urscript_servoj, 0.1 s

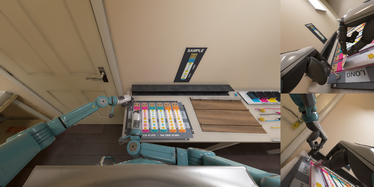R joints 21 4 -84 78 111 83 -72, 417 28 58, 77 0 -64, 63 -12 76, 0, tips 15 41 124, 17 52 125, 7 44 66. L joints 37 33 -60 82 -91 25 131, 491 64 54, 20 -35 -91, -45 79 -40, 0, tips 21 -44 80, 17 -47 124, 6 -43 75. Torso joints 426. Base. Head 0 50. Camera 111 0 628, 64 0 -77, 0 -100 0
servoj([0.3750, 0.0652, -1.4588, 1.3561, 1.9289, 1.4416, -1.2530]) # right
rq_move(255) # right
set_thumb([0.015, 0.041, 0.124]) # right
set_index([0.017, 0.052, 0.125]) # right
set_middle([0.007, 0.044, 0.066]) # right
servoj([0.6513, 0.5763, -1.0445, 1.4343, -1.5885, 0.4377, 2.2835]) # left
rq_move(255) # left
set_thumb([0.021, -0.044, 0.080]) # left
set_index([0.017, -0.047, 0.124]) # left
set_middle([0.006, -0.043, 0.075]) # left
set_torso([0.426])
set_base([0.000, 0.000, 0.0000])
set_head([0.0013, 0.8723])

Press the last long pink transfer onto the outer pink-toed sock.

servoj([0.3603, 0.0609, -1.4668, 1.3337, 1.9150, 1.4451, -1.2303]) # right
set_thumb([0.016, 0.044, 0.123]) # right
set_index([0.018, 0.049, 0.124]) # right
set_middle([0.007, 0.044, 0.067]) # right
servoj([0.6828, 0.5649, -1.0778, 1.4271, -1.6463, 0.4466, 2.3656]) # left
set_thumb([0.021, -0.045, 0.080]) # left
set_index([0.017, -0.048, 0.124]) # left
set_middle([0.006, -0.044, 0.075]) # left
set_head([0.0001, 0.8711])
